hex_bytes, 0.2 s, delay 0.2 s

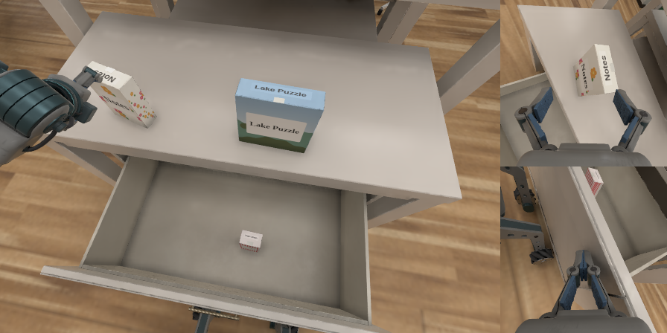R 295 798 -182, -51 61 60, 46 -40 79, 0. L -364 387 341, -33 69 65, 57 -41 72, 96. Base. Camera 1112, 0 91 42, 100 0 0

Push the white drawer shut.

7F59138A47D680681EFFF7F56D36CB6BE77E7E9001800800800
